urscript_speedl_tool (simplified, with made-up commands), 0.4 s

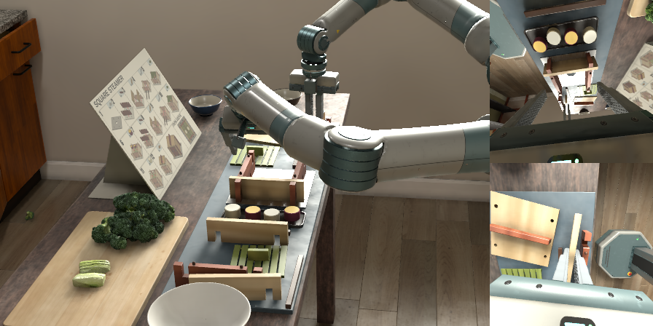R 149 925 2098, 0 100 0, 94 0 -34, 12. L 2 810 1732, 13 79 60, -98 0 20, 126. Base. Camera 976, -2 44 90, 100 5 0

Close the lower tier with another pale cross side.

right: speedl(in_tool([-0.051, -0.010, -0.138, 0.00, -0.01, -0.38]), a=5)
right: rq_move(254)
left: speedl(in_tool([0.000, 0.000, 0.000, 0.00, 0.00, 0.00]), a=5)
left: rq_move(3)
set_base([0.000, 0.000, 0.000])
